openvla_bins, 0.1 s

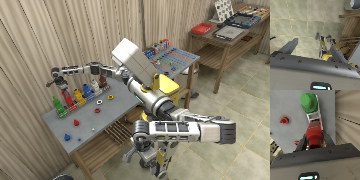R -555 32 1449, 9 75 65, -67 -44 60, 49. L 40 301 774, 9 75 65, -54 -51 67, 110. Base. Camera 1095, -9 -75 -65

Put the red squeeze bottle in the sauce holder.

128 129 131 128 128 128 101 128 128 128 128 128 128 255 128 128 128
